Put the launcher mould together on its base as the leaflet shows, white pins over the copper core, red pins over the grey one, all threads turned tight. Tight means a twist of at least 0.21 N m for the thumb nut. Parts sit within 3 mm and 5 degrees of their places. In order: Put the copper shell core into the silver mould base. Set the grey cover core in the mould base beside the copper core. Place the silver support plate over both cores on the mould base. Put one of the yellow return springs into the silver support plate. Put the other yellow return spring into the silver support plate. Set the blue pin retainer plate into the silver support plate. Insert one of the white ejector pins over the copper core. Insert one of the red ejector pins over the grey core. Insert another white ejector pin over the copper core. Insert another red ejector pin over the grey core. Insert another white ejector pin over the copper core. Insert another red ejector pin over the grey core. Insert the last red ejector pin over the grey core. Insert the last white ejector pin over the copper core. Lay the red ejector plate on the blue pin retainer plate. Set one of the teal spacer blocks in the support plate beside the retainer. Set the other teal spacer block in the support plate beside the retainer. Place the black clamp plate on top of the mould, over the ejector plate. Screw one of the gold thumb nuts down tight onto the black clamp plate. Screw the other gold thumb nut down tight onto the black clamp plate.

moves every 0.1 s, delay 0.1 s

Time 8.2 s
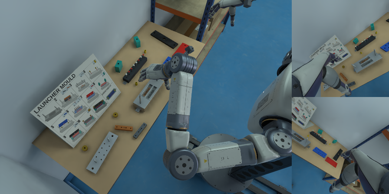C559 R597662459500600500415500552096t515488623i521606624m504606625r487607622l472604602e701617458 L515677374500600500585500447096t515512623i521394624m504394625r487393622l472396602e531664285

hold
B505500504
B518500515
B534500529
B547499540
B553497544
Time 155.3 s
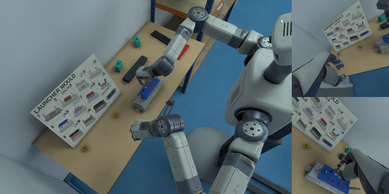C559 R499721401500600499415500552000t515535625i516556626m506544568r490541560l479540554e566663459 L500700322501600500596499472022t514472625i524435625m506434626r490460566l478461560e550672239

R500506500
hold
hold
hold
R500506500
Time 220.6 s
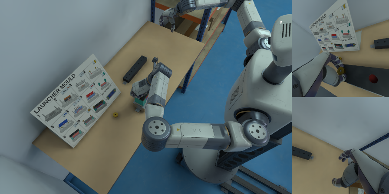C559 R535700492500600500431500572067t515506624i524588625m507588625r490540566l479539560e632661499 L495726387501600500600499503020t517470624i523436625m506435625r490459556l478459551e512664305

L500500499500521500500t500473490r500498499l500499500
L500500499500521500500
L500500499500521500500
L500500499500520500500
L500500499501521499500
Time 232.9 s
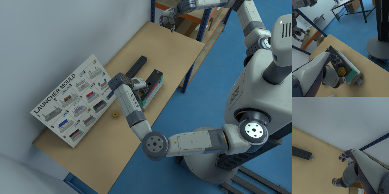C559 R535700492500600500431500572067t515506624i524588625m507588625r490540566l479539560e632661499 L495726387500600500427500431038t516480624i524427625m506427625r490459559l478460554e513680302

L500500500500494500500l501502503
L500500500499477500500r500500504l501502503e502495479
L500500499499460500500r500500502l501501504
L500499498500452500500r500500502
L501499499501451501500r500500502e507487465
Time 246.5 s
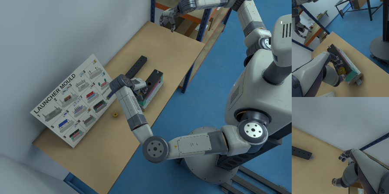C559 R535700492500600500431500572067t515506624i524588625m507588625r490540566l479539560e632661499 L495726387500600500433500425020t517471624i524437625m506436625r490457556l478458551e514684300

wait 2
L499500501
Lt499474491i498513496m499513495
Lt499488497i499506499m500506498
Lt500501500i500499500m500499500
Lt500503500i500498500m500498500
Lt500504500i500496500m500496500
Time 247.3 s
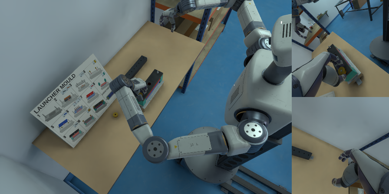C559 R535700492500600500431500572067t515506624i524588625m507588625r490540566l479539560e632661499 L495726387500600501433500425022t517472624i525436626m507435626r490457556l478458551e514684300

Lt499507500i499492500m500492500r500501502l500501501
Lt498506500i499492500m500493500r500502506l501502505
Lt499504500i499495500m500496500r500501504l500502504
Lt499501500i500499500r500503504l501502504
L501500500499486500500r500502504l501502503
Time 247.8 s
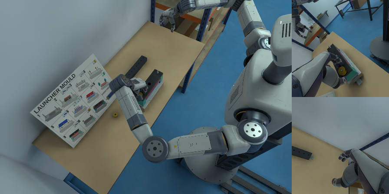C559 R535700492500600500431500572067t515506624i524588625m507588625r490540566l479539560e632661499 L495726387500600501434500425038t515480624i524426626m507427626r490459560l478460555e513684300

L500500500499467500500l501501503
L500500499499454500500
L500499498500451500500r500500502l500500501e506489465
L501499499501452500500l500500501
L501500500501452500500
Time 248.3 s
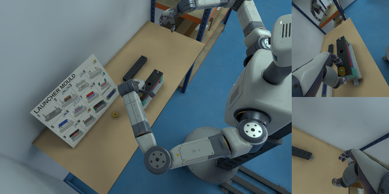C559 R535700491500600500431500572067t515506624i524588625m507588625r490540566l479539560e632661499 L495726387500600499490499401038t515480624i524427626m507427626r490461565l479462558e516681286

L502500501501453500500r500499501l500499501e503503492
L501500501500452500500e501512502
L499500500500450500500
L499500500500449501500
L500500501500449501500
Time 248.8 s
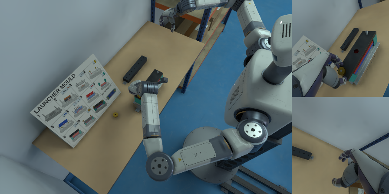C559 R535700492500600500431500572067t515506624i524588625m507588625r490540566l479539560e632661499 L495726387501600499560499420038t515480624i524427626m507427626r490460566l478461559e517683285

L500500501500449500500
L500500500499460500500
L500500500499478500500
hold
hold
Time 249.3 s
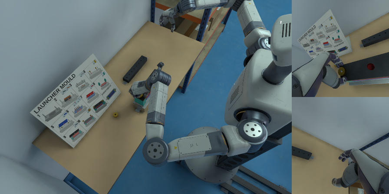C559 R535700492500600500431500572067t515506624i524588625m507588625r490540566l479539560e632661499 L495726387500600501598500480038t515480624i524427626m507427626r490460566l478461559e514685299

hold
Lt500495500i500506500m500505500
hold
Lt500495500i500506500m500506500
Lt500496500i500506500m500506500
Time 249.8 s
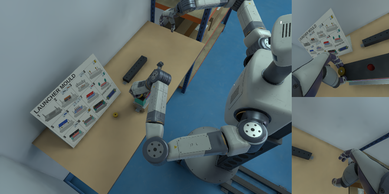C559 R535700492500600500431500572067t515506624i524588625m507588625r490540566l479539560e632661499 L495726387500600500598500480029t515476624i524432626m507431626r490460566l478461559e514685299

Lt500496500i500506500m500506500
Lt500496500i500504500m500506500
Lt500494499i499504499m500503499
Lt501483495i498509497m499508496r500500497l500500498
Lt503472490i498514495m499512494l501500497
Lt503471489i498515494m499513493r500500497
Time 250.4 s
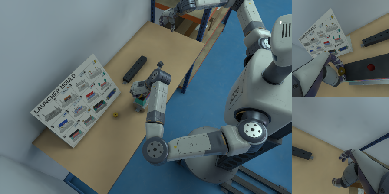C559 R535700492500600500431500572067t515506624i524588625m507588625r490540566l479539560e632661499 L495726387500600500598500480021t515473624i524436626m506436626r490460564l478461558e514685299

L500500500t504471489i497517494m499515494r500500497l501499497
Li497517494r500500497
L500500500500501500500m500514494r500500497l500500498
L500500500500508500500t504471489r500500497l500500498e500494492
L500500500500516500500
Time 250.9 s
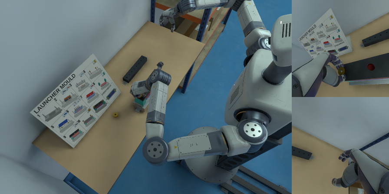C559 R535700492500600500431500572067t515506624i524588625m507588625r490540566l479539560e632661499 L495726387500600500597500476020t515472624i524436625m506437625r490460560l479460554e514684298

L500500500500520500500r500499497l500499498
L500500500500521500500
L500500500500521500500
L500500500500521500500r499499499l500499499
L500500500500521500500
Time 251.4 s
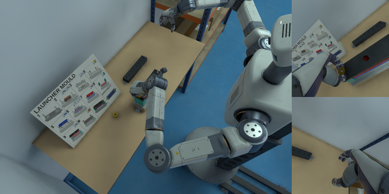C559 R535700492500600500431500572067t515506624i524588625m507588625r490540566l479539560e632661499 L495726387500600499584500446020t516472624i524436626m506437625r490459557l479459552e515683291

L500500500500521500500
L500500500501521500500t502471489r500498499
L500500500501521500500
L500500500500521500500
L500500500500521500500
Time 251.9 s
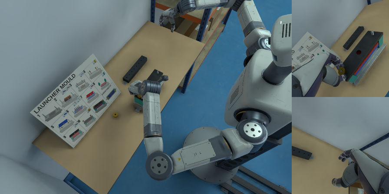C559 R535700492500600500431500572067t515506624i524588625m507588625r490540566l479539560e632661499 L495726387500600500559500419020t516472624i524436626m506437625r490457556l478458551e517683285

L500500500500521500500
L500500500500521500500
L500500500500520500500e500498499
L500500500500521500500
L500500500500521500500
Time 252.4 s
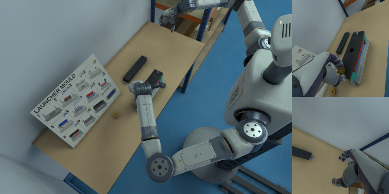C559 R535700492500600500431500572067t515506624i524588625m507588625r490540566l479539560e632661499 L495726387500600499523500403020t516472624i524436626m506437625r490457556l478458551e517683284

L500500500500521500500
L500500500500521500500
L500500500500521500500
L500500500500522500500
L500500500500522500500
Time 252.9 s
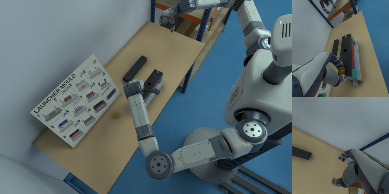C559 R535700492500600500431500572067t515506624i524588625m507588625r490540566l479539560e632661499 L495726387499600500487500401020t518472624i524436626m506438625r490457556l478458551e516685287

L500500500500521500500
L500500500500521500500t498471489i497518494m500512495
L500500500500521500500e497500515
L500500499500521500500
L500500499500516500500t495471488m500511495
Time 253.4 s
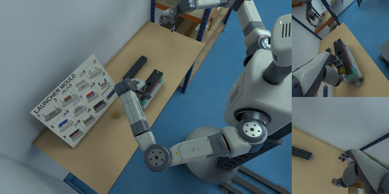C559 R535700492500600500431500572067t515506624i524588625m507588625r490540566l479539560e632661499 L495726387499600500453500412020t520472624i524435626m506438625r490457556l478458551e515686295

L500500499500511500500
L501500499500508500500
L501500499499508500500
L501500500499508500500t493472489
L501500499500507500500
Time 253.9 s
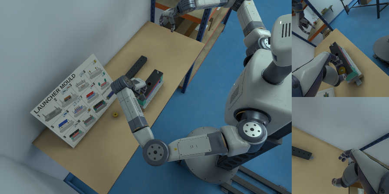C559 R534700492500600500431500572067t515506624i524588625m507588625r490540566l479539560e632661499 L495726388500600500440500420020t520471624i524435626m506438625r490457556l478458551e514686299

L500500500500499500500
hold
hold
Lt492472489
hold
hold
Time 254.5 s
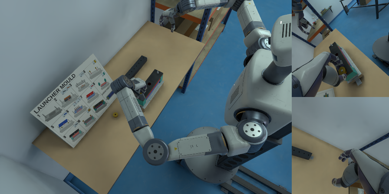C559 R535700492500600500431500572067t515506624i524588625m507588625r490540566l479539560e632661499 L495726388500600500441500419020t518472624i524435626m506438625r490457556l478458551e514686299

L501500499500505500500
L501499499500510500500
L500499499500512500500
L500499499500512500500
L501499499500509500500
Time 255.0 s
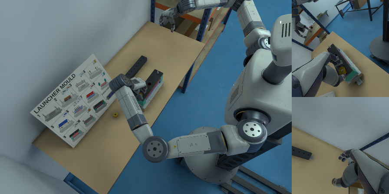C559 R535700492500600500431500572067t515506624i524588625m507588625r490540566l479539560e632661499 L495726388500600500432500426020t517471624i524435626m506438625r490457556l478458551e514686301

Lt496478492i498516495m500508496
Lt497491498i499506499m500503499
Lt500501500i500499500m500499500
Lt500503500i500497500m500497500
Lt499505500i500495500m501495500
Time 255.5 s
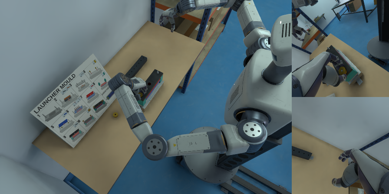C559 R535700492500600500431500572067t515506624i524588625m507588625r490540566l479539560e632661499 L495726388500600500428500430023t518473624i524433626m506437625r490457556l478458551e514686303

Lt498510500i499490499m501487500r500501502l500501503
Lt498507500i499493499m501487499r500502506
Lm500492500r500502504l501503504
Lt499500500i501500500m500499500r500503504l501501504
Li501501500r500502504l500500503
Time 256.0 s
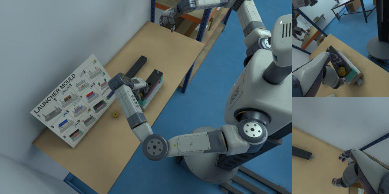C559 R535700492500600500431500572067t515506624i524588625m507588625r490540566l479539560e632661499 L495726387500600500428500431043t516482624i523424625m507423625r490459561l478461555e514686303

L500500500500497500500i500501500m500502500l500500503
L500500500500479501500
L499501499500458501500r500500502e505499461
L500500498500448500500r500499501l501500501
L501499498501447500500r500499501
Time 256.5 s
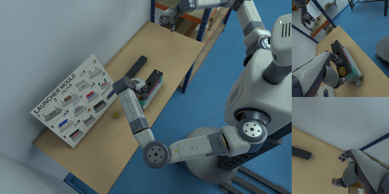C559 R535700492500600500431500572067t515506624i524588625m507588625r490540566l479539560e632661499 L495726387499600499458499409041t515481624i523425625m507425625r490461565l478461559e514686296

L501499500501449500500r500499501
L501500500501451500500
L501500500501457500500e504508492
L500499500501472500500
hold
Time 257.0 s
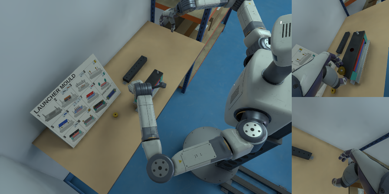C559 R535700492500600500431500572067t515506624i524588625m507588625r490540566l479539560e632661499 L495726387500600500540500408041t515481624i523425625m507425625r490460566l479461559e518686283

L499500500
hold
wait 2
R500495500 L499494500
R501489502 L497489499500499500500
R503480507 L492488497500497500500
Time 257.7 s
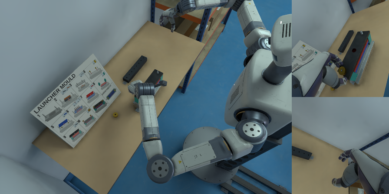C559 R535700492500600500431500572067t515506624i524588625m507588625r490540566l479539560e632661499 L495725387500600500541500409041t515481624i523425625m507425625r490460566l479461559e518686283

R506474514 L487494494500493500500
R509470524 L476505490500488500500
R512471532 L466515486500483500500
R513475533 L460522484500481500500
R512479529 L459523484500480500500
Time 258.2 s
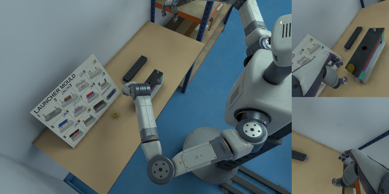C559 R539686502500600500431500572067t515506624i524588625m507588625r490540566l479539560e636659499 L484726382500600500558500418041t515481624i523425625m507425625r490460566l479461559e518686282

R508485521 L458523484499480500500
R505490514 L459524484499480500500
R502495506 L465524486500482500500
L472524488500484501500
L480526492500490501500
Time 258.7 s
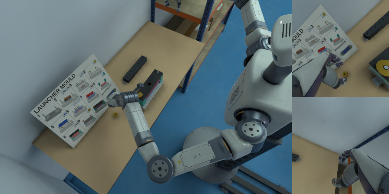C559 R542680510500600500431500572067t515506624i524588625m507588625r490540566l479539560e638659499 L464738374501600500581499442041t515481624i523425625m507425625r490460566l479461559e518691284

L487527495500495501500
L493525497
L497519499
L499511500
hold
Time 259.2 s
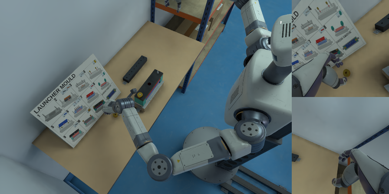C559 R542680510500600500431500572067t515506624i524588625m507588625r490540566l479539560e638659499 L459749372501600499585499448041t515481624i523425625m507425625r490460566l479461559e519696286

hold
hold
L500504500
L500508500
L500514500e501502500
L500516500
